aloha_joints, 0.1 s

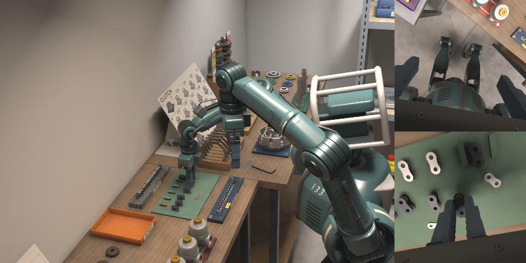R joints -51 121 33 89 -69 70 -139, 470 -426 45, 0 0 -100, -42 -91 0, 14. L joints 160 10 -119 70 -24 107 -129, 348 53 441, 0 0 -100, 0 -100 0, 110. Torso joints 361. Base. Camera 448 1205 1140, -1 -88 -48, -100 4 -6
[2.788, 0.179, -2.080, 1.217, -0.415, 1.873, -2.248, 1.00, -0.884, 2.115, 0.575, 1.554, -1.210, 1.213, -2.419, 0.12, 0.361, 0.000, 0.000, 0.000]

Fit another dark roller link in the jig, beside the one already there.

[2.788, 0.179, -2.080, 1.214, -0.415, 1.875, -2.248, 1.00, -0.796, 2.078, 0.537, 1.631, -1.230, 1.244, -2.167, 0.00, 0.361, 0.000, 0.000, 0.000]
